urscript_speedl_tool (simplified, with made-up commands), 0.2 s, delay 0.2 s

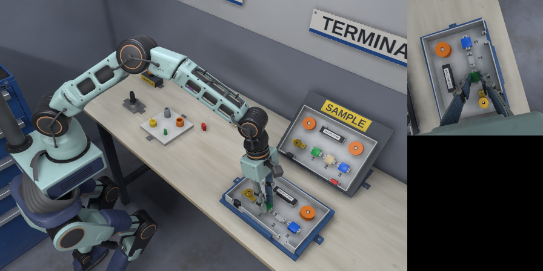R 178 857 599, 21 96 -21, -71 0 -70, 26. Base. Camera 905, -1 69 72, 100 1 0

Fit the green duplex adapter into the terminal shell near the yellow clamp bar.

speedl(in_tool([0.007, 0.000, -0.023, 0.01, 0.02, 0.00]), a=5)
rq_move(188)
set_base([0.000, 0.000, 0.00])
